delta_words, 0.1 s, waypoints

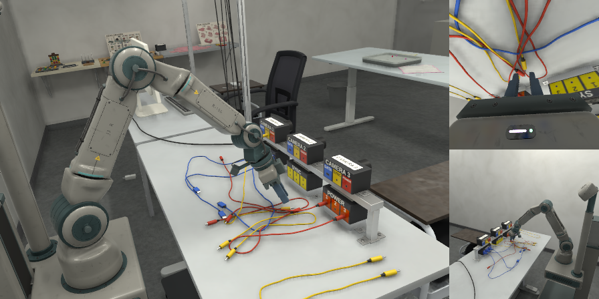R 128 557 898, 44 90 -3, 6 0 100, 22. Base. Camera 609, -4 40 92, 100 9 0

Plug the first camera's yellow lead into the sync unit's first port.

R down 8 away 1 close 4 B500500499
